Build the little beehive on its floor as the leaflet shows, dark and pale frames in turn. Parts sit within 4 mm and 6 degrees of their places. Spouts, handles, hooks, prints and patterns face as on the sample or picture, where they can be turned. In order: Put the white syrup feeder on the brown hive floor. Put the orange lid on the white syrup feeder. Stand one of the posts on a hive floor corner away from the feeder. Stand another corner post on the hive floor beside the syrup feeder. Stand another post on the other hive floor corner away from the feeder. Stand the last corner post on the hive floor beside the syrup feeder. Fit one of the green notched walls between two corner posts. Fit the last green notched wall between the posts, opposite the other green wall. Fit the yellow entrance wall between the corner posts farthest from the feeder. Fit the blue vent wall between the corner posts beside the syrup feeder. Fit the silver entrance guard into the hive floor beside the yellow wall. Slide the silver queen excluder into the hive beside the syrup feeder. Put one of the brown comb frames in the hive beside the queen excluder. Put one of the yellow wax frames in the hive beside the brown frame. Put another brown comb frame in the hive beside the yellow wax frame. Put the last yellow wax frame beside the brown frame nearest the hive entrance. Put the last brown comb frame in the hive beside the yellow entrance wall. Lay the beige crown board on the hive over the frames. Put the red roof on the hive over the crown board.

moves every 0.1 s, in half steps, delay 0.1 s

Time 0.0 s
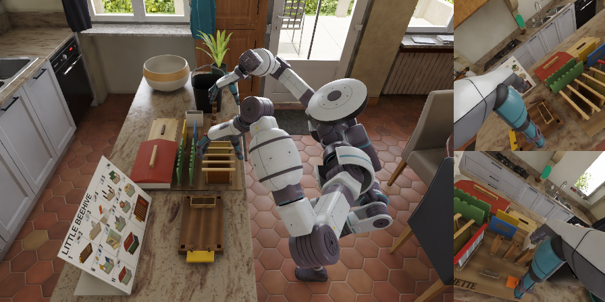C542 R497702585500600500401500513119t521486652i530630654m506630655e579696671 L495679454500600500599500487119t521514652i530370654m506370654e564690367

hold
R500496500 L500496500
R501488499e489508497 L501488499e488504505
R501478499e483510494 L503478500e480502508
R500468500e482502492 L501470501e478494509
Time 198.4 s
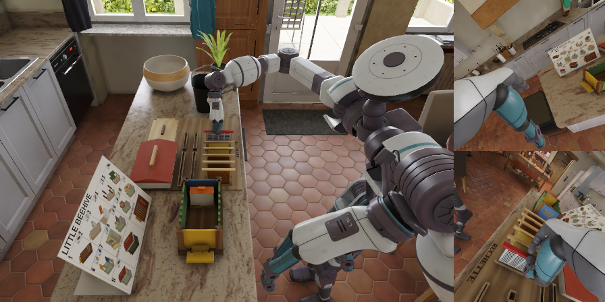C542 R489720544499600500497500400000t524543633i528570635m509554587e581664628 L536620314500600500599500513119t521514652i530370654m506370654e633649294

R496418481e482480492
R494420473m500500496e476482489
R493422460
R494430449m500500497
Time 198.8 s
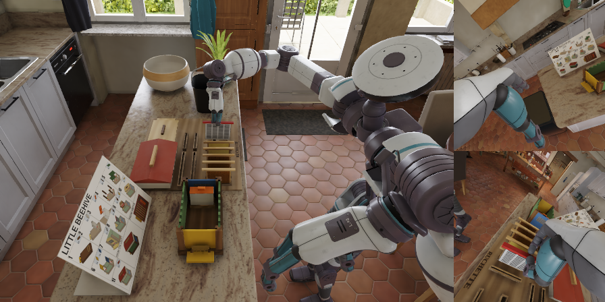C542 R488703540499600500497500400000t524543633i528569635m509554583e578660627 L536619314500600500599500513119t521514652i530370654m506370654e633649294

R491440440m500501498
R490450433
R489462426m500502498e449484471
R488470419e445484467
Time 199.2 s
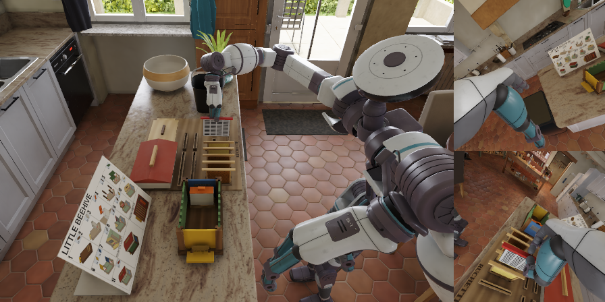C542 R487691529500600500497500400000t524543633i528569635m509555580e570658622 L536620314500600500599500513119t521514652i530370654m506370654e633649294

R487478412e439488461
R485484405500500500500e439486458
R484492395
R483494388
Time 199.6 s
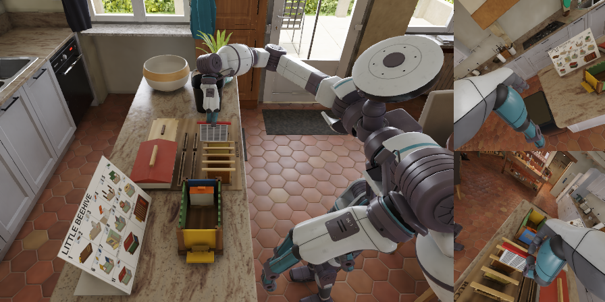C542 R484686508500600501497501400000t524543633i528569635m509556578e554654611 L536620314500600500599500513119t521514652i530370654m506370654e633650294

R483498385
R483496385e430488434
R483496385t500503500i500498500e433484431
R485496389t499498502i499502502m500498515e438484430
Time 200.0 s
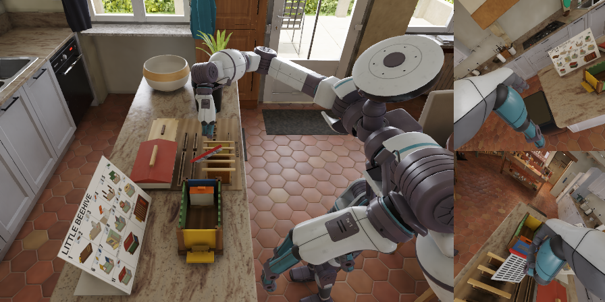C542 R481685488500600501497501400000t525547631i528565633m509556578e543653601 L536620314500600500599500513119t521514652i530370654m506370654e633650294

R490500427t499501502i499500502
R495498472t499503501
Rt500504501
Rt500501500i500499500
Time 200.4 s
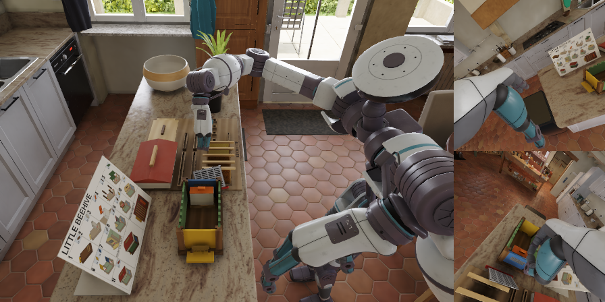C542 R479685472500600501497501400000t524548633i528566636m509554593e534651591 L536620313500600500599500513119t521514652i530370654m506370654e633650294

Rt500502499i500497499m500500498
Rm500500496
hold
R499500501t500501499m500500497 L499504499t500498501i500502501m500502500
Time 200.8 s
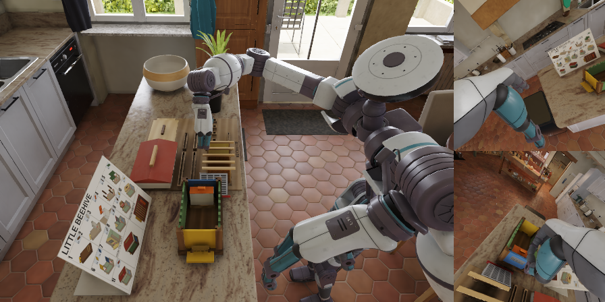C542 R479684473500600500497500400000t524549634i528565636m509554591e535651592 L536620314500600500599500513119t521514652i530370654m506370654e633650294

R498498513t501497499i500503499m500499500 L497512503t500495501i500506501m500506500
R496494528t500492500i499510500m500500503 L494528508500498503500t500492501i500508501m500509500
R492490548t500490500i498513500 L490552512504496507500t500490501i500509500m500510500
R489488562t500492500i499510500m500500503 L487574515508492514500t500489500i500509500m500511500
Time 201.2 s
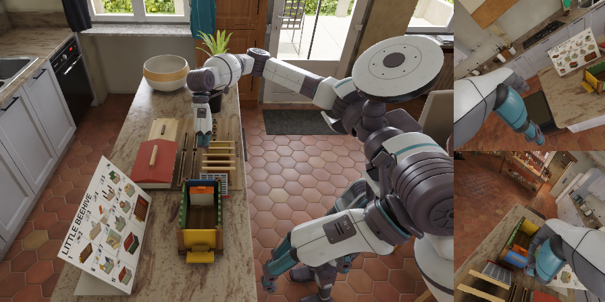C542 R479684475500600501497501400000t524546633i527569635m509554590e536651593 L535622315499600500599501514112t522508653i530377655m506376654e635651294

R489488567i499505500m500500502e530498532 L485592516510488523500t500489500i500510500m500511500
R489488567 L485602519513484532500t500490500i500510500m500511500
R490486569 L485606519516484535500t500490500i500511500m500511500
R490490569 L485608519517484536500t500489500i500511500m500511500e629508519
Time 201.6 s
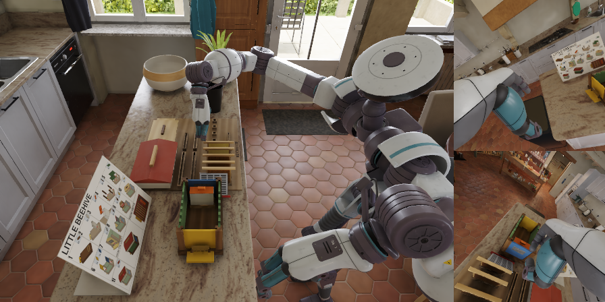C542 R476681489500600500497500400008t524538633i526579635m509554593e543652601 L530642319482598506596516524081t522493653i530391655m506391654e661655294

R489488567e526498525 L484608521517482536500t500490500i500511500m500511500e615506524
R488490563 L482610522517482536500t500490500i500511500m500511500e598504524
R490488548 L482608522517482536500t500491500i500511500m500511500e580502522
R495496530 L484608521516484535500t500491500i500511500m500511500e554504518
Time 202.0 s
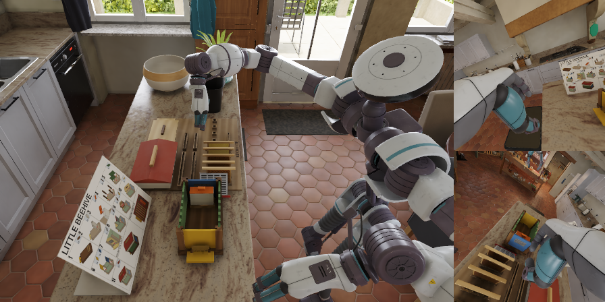C542 R474679503499600500497500400008t524537633i526579635m509554593e548652606 L526663323458590512586535538055t522481653i530406655m506406654e680656299

R497500511 L485600522513486532500t500491500i500511500m500510500e532516511
R497500503 L486592524513486529500t500490500i500507500m500510500e518526505
L486584524512486527500t500490500i500506500m500505500e506532500
L488580528512488525500t500495500i500502500m500501500e490534498
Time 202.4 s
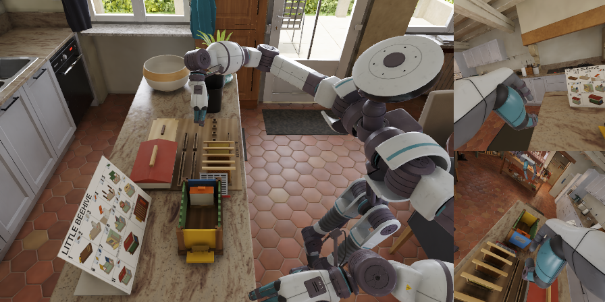C542 R473679506500600500497500400008t524537633i526579635m509554593e548652606 L522680327441579514574547549033t522471653i530417655m506417655e684659300

L487576531510488526500t500491498i500510498m500504499
L487578536510486526500t500499500i500503500m500503500
L487576539510486526500t500499500i500501500m500501500
L487578548512486527500t501488497i500506498m500503499
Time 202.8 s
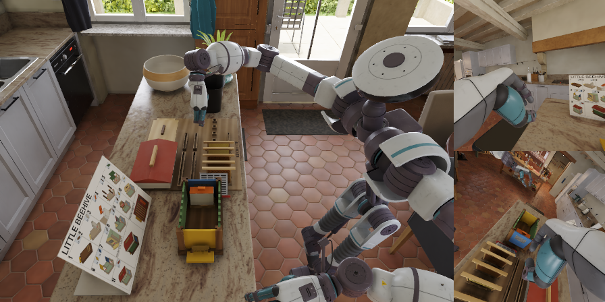C542 R473679506500600500497500400008t524537633i526579635m509554593e548652606 L519696333426566514559555559018t522462653i530425654m506422654e681666299

L486582559514484530500t500499500i500499500m499500500
L487580569514484530500
L489572573512486527500m500499501
L490562575509488524500
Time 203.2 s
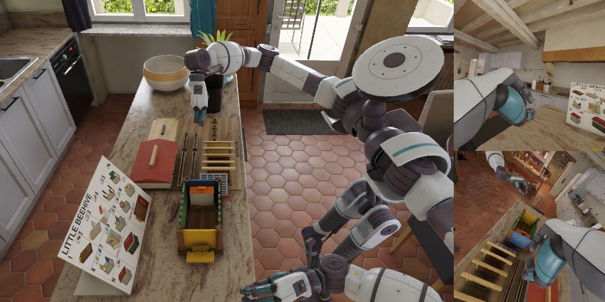C542 R473678505500600501497501400008t524537633i526579635m509554593e548652606 L516711344413548510541559570016t522460652i530424654m505422654e661666294

L492556583506490519500i500499500e314508505
L493556596505494512500e314518519
L494548606e322530537
L495544613e337540544
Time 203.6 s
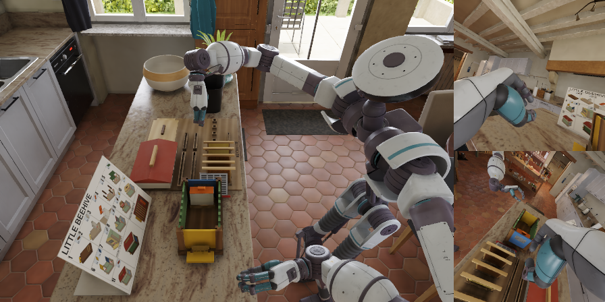C542 R473678505500600501497501400008t524537633i526579635m509554593e548652606 L514722361406534507528560575020t522462653i530422654m506422655e625668295

L498532616e366562550
L500526617e399588553
L504522616e424608554
L504518616e438618560
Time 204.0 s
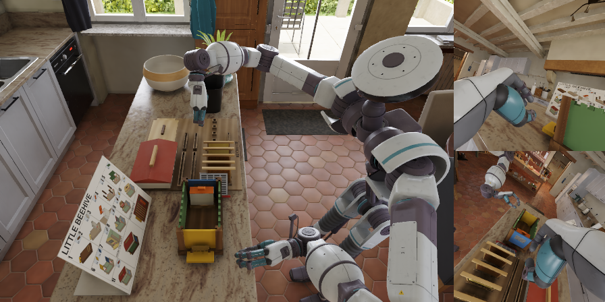C542 R473679506500600501497501400008t524537633i526579635m509554593e548652606 L514730384406534506527560575020t522462653i530422654m506422655e598680304

L504518619e451626567
L504516619e463630575
L505516621e474634584
L505516621e484636591
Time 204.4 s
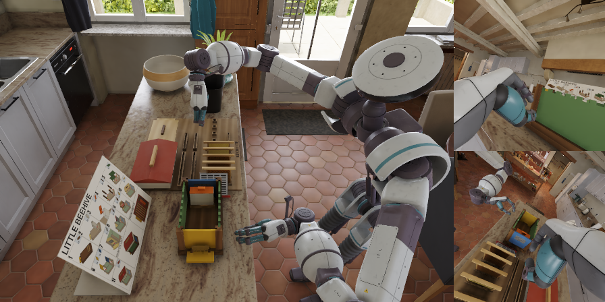C542 R473678506500600501497501400008t524537633i526579635m509554593e548652606 L515734411407535506527560575020t522462653i530422654m506422655e585712322

L504514619500502503500e496634599
L504512619e507632605
L502510620e518628614
L501508622e528624621
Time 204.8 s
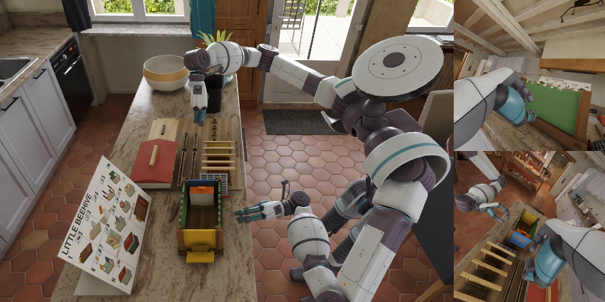C542 R473679506500600501497501400008t524537633i526579635m509554593e548652606 L515736432407535506527560575020t522462653i530422654m506422655e584733337

L498506622e537614629
L498506619e548606632
L499504608e554590624
L499504591e557572608
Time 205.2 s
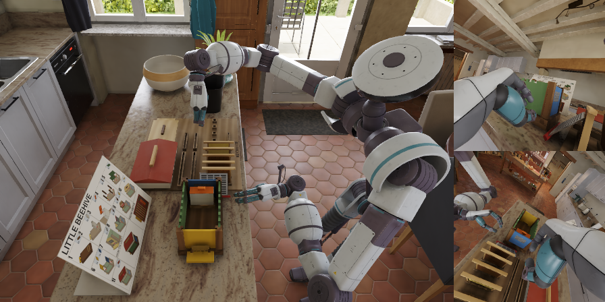C542 R473679506500600501497501400008t524537633i526579635m509554593e548652606 L514738459407535506527560575020t522462653i530422654m506422655e594761370

L499502566e546550583
L498500545e532530555
L499502525e516516529
Le507506510
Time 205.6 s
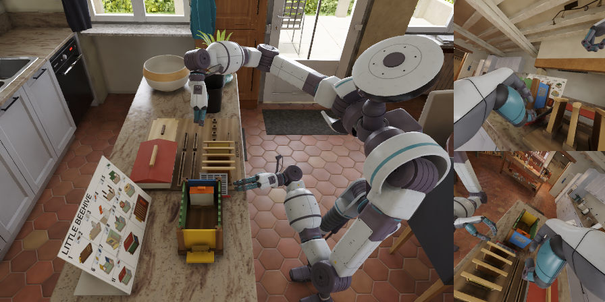C542 R473679506500600500497500400008t524537633i526579635m509554593e548652606 L514738471406535506527560575020t522462653i530422654m506422655e600768382

hold
L500498500
hold
hold
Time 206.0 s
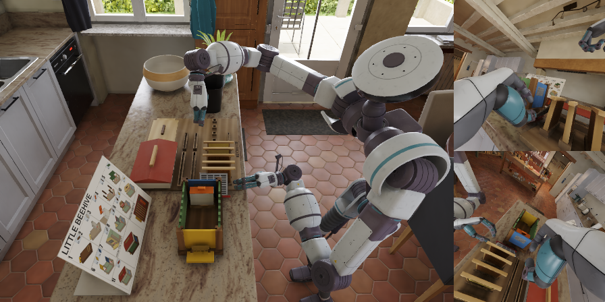C542 R473679505500600500497500400008t524537633i526579635m509554593e548652606 L514738472406534506527560575020t522462653i530422654m506422655e601769384

L490504501e505502506
L480508502e514508512
L472512502501498501500e520512519
L466514501e511508517
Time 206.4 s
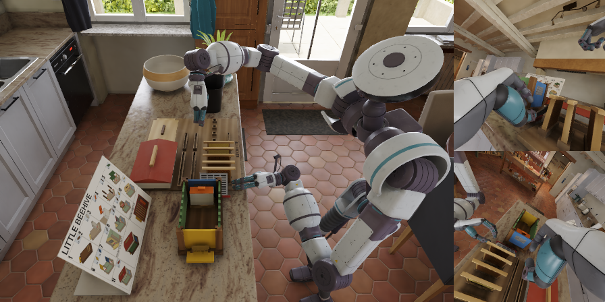C542 R473679506500600500497500400008t524537633i526579635m509554593e548652606 L511739472406534506527560575020t522462653i530422654m506422655e602770385

L465512503
L469510502
L482506501
hold
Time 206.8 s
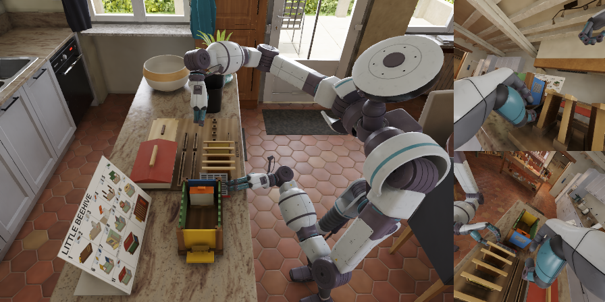C542 R473679506500600500497500400008t524537633i526579635m509554593e548652606 L504742473406534506526560576020t522462653i530422654m506422655e603771388

L500500500
hold
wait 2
L497502500
L493502501
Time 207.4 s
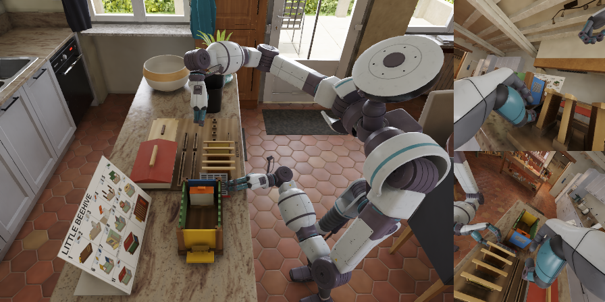C542 R473679506500600500497500400008t524537633i526579635m509554593e548652606 L504742473406534506526560576020t522462653i530422654m506422655e603771388

L489502500
L489502500
L489504500
L489504500
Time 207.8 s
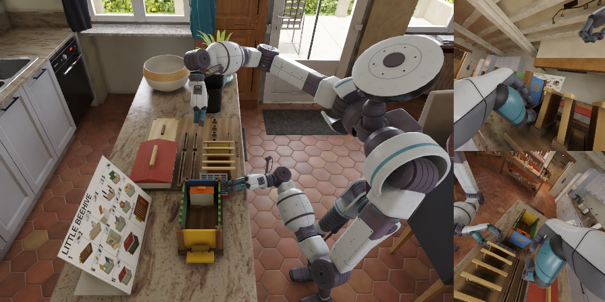C542 R473679506500600500497500400008t524537633i526579635m509554593e548652606 L502742473406534506526560576020t522462653i530422654m506422655e602770388

L489504500
L489504500
L489502500
L489502500e489496500
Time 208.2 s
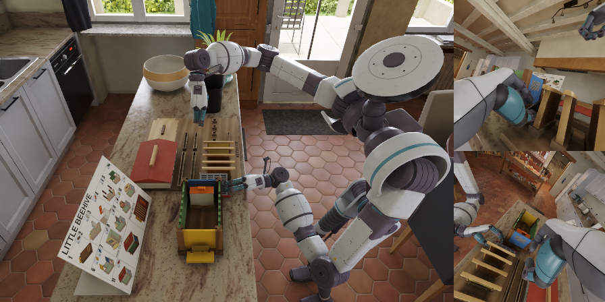C542 R473679506500600500497500400008t524537633i526579635m509554593e548652606 L500743473406534506526560576020t522462653i530422654m506422655e601770388

hold
hold
L500500500
hold
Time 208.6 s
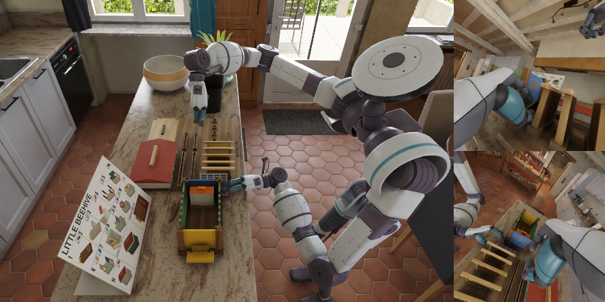C542 R473679506500600500497500400008t524537633i526579635m509554593e548652606 L499743473406534506526560576020t522462653i530422654m506422655e600770388

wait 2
L499498499501496501500
L499498496506494503500t500499500i500501500m500502500
L500498494510490507500t500496500i500504500m500506500
L500498494514486512500i500504500
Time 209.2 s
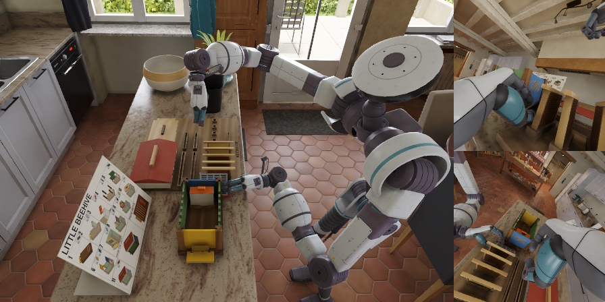C542 R473679506500600500497500400008t524537633i526579635m509554593e548652606 L498743472405532504523558578018t522462653i530422654m506423655e600770389

L500498497517482512500t500496500i500505500m500506499
L500498497517480512500t500496500i500505500m500506500
L500498497517482512500t500501500i500505500m500505500
L499498499515484511500i500505500m500505500e497502538
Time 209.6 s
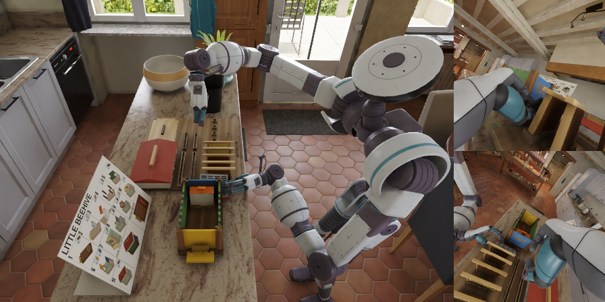C542 R473679506500600500497500400008t524537633i526579635m509554593e548652606 L498742471403524495508551586007t522457653i530429655m506431655e601772397

L499500499514486509500i500505500m500504500
L500500500510488507500i500505500
Lt500494499i500502499m500501499
Lt501488497i500504497m500502498
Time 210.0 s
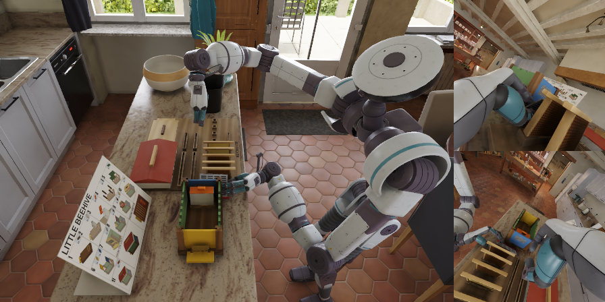C542 R473679506500600501497501400008t524537633i526579635m509554593e548652606 L498742470402518488497543590005t522460653i530434655m506435655e601772403

Lt501484496i500505497m500504498
Lt501489497m501505497
Lt500490497i500505498m501507497
Li500506498m501508496
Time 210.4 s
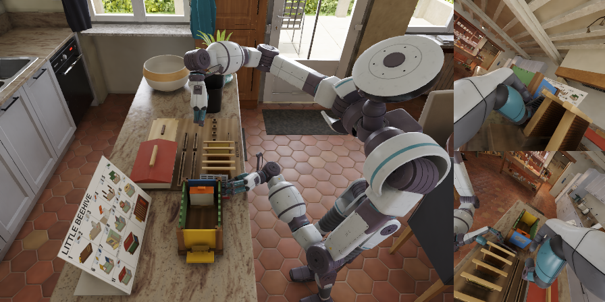C542 R473679505500600500497500400008t524537633i526579635m509554593e548652606 L498742470402518488497543590000t522454652i530436653m506434655e601773404

L501500501501500501500t500490497
L504496499506500500500
L506490497510500499500
L513482496518500499500
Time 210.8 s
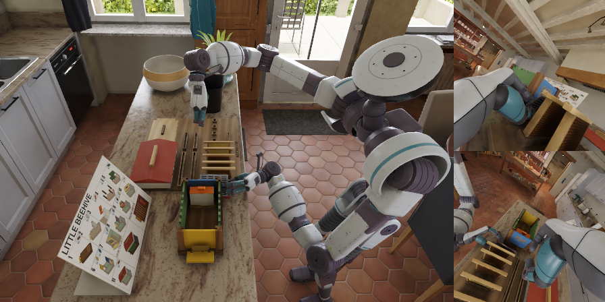C542 R473679506500600500497500400008t524537633i526579635m509554593e548652606 L499741470402518489497541591000t522455653i530436653m506435654e601773404

L517478495525500501500i499506498m500505498
L520476495525500501500
L519472496523498501500e526510528
L511462498514498501500e530512538
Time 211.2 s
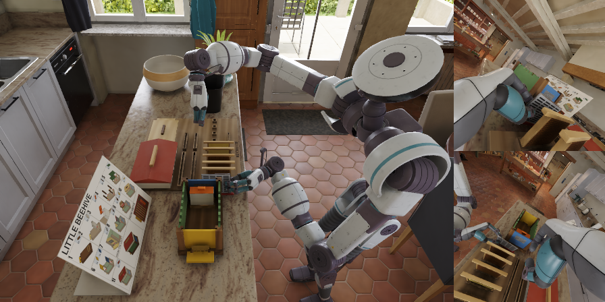C542 R473679506500600500497500400008t524537633i526579635m509554593e548652606 L502737469402520492497526596000t522455653i530436654m506436654e605774407

L503446500e513506534
L500424500e485496528
L499402501e463486528
L499390501e448480529
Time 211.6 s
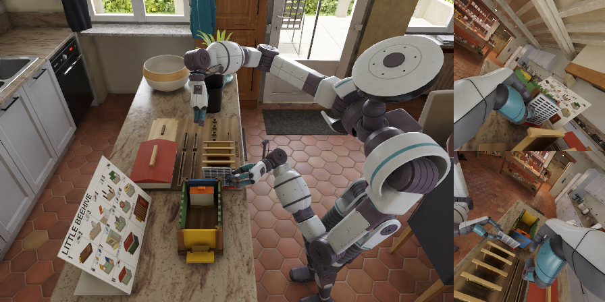C542 R473678506500600500497500400008t524537633i526579635m509554593e548652606 L503724469402520492497522597000t522455653i530436654m506436654e607775414

L499390501499500501500e431472520
L499414499487500501500e436474502
L497440497476500500500e455482490
L497464497466500501500e484494482
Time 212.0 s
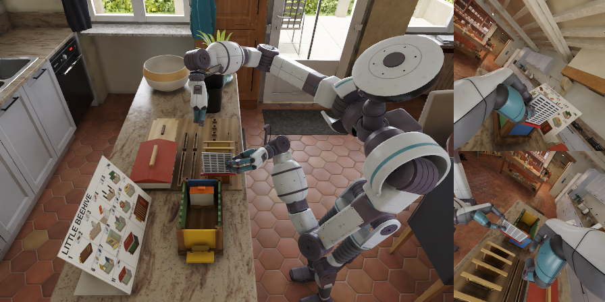C542 R473679506500600500497500400008t524537633i526579635m509554593e548652606 L503704469402520491497530595000t522455653i530436654m506436654e593770417

L497474497462500503500e487494471
L497484497460498501500e485492457
L496488496460498501500e479488448
L495488494460500501500i500508497m500503499e478488444
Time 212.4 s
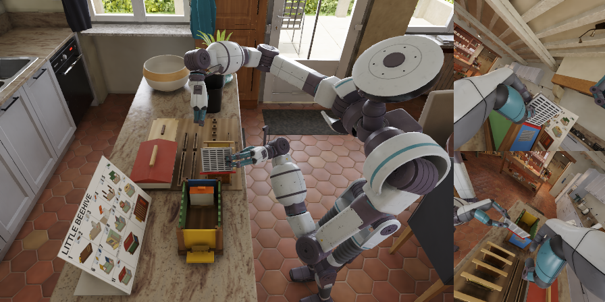C542 R473679506500600500497500400008t524537633i526579635m509554593e548652606 L502699468403517485496552586000t522455653i530436654m506436654e591769412

L496488493459500500500e481488441
L495488491459500500500e480486440
L493488490460500501500
L493492490460500501500
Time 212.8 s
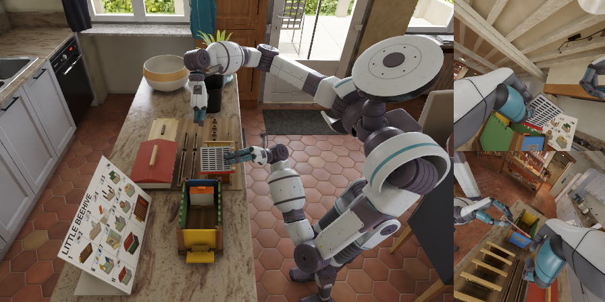C542 R473678506500600500497500400008t524537633i526579635m509554593e548652606 L501697467403513481496574567000t522455653i530436654m506436654e587766401

L493492487460500501500
L493494487460500501500e487476430
L492496486460500501500e486474429
L492496486460500501500e486472429
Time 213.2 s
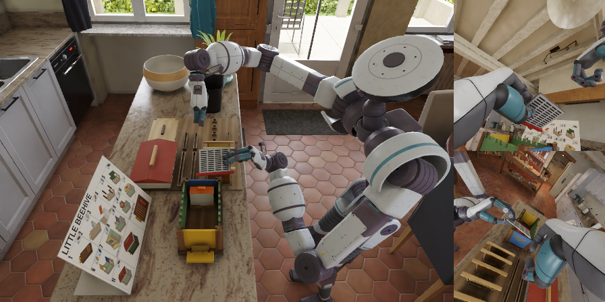C542 R473679506500600500497500400008t524537633i526579635m509554593e548652606 L500695464403506477496590544000t522455653i530436654m506436654e584762389

L492500486460500498500
L492498486460500501500
L491498484460500501500
L491500484460500501500e494464426
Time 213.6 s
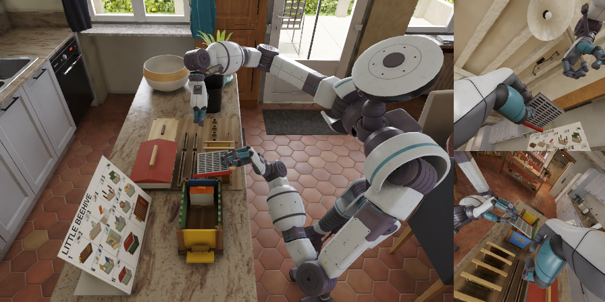C542 R473679506500600500497500400008t524537633i526579635m509554593e548652606 L498694461403499475496599513000t522455653i530436654m506436654e582755371

L491502484460500498500e496460428
L492502483460500498500e497458429
L492502483462500500500e501460431
L492504483460500501500e501458434
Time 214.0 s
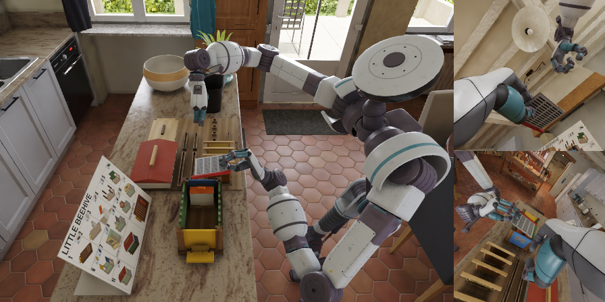C542 R473679506500600500497500400008t524537633i526579635m509554593e548652606 L497694458403494476497599488000t522455653i530436654m506436655e582749361

L491504484459500500500e501456434
L491504484459500500500e503454435
L492504483460500498500e505452438
L492504483462500500500e507450439
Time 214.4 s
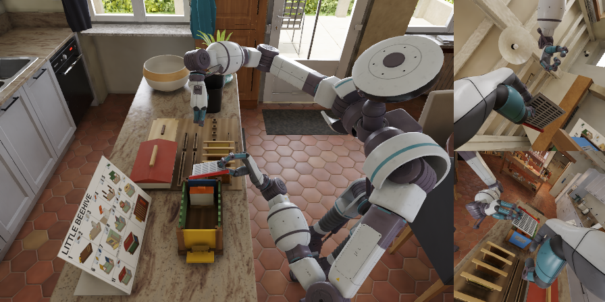C542 R473679506500600500497500400008t524537633i526579635m509554593e548652606 L495695455403487478497592461000t522455653i530436654m506436655e582741348

L492504483462500500500e507450442
L492504483459500500500e507450442
L491504484459500500500e506448445
L491502484460500498500
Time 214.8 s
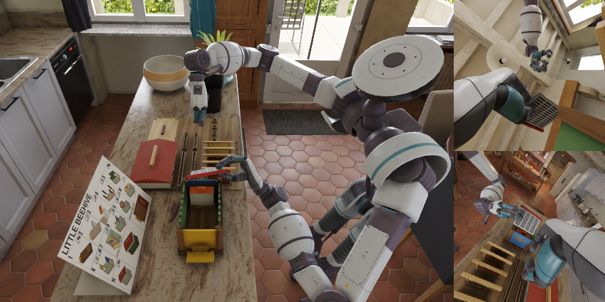C542 R473679506500600500497500400008t524537633i526579635m509554593e548652606 L493695451403481482498575434000t522455653i530436654m506436655e584728334

L492504483462500500500
L492504483460500498500
L491504481459500500500e509440454
L491502481460502498500e506438456
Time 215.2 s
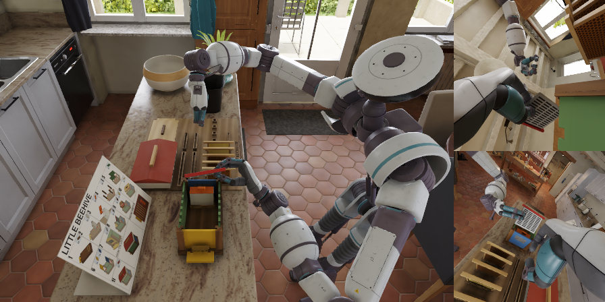C542 R473679506500600500497500400008t524537633i526579635m509554593e548652606 L492696448403478487499556417000t522455653i530436654m506436655e585721327

L491502481460500498500e506440459
L492504483460500498500e506444465
L492500483460500501500e507440466
L491502481462500500500e507438469
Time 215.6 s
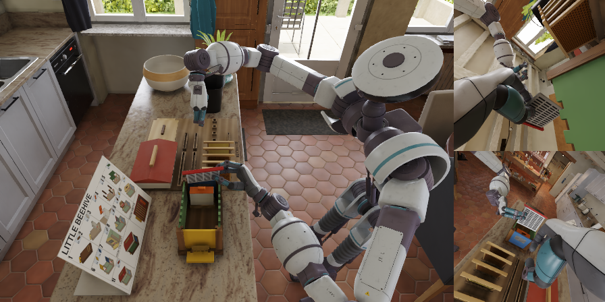C542 R473679506500600500497500400008t524537633i526579635m509554593e548652606 L490696445403475494499528404000t522455653i530436654m506436655e587706317

L488502478463500499500
L487504477472500499500t499490497i499508496
L489504480483500499500
L493502487493500498500
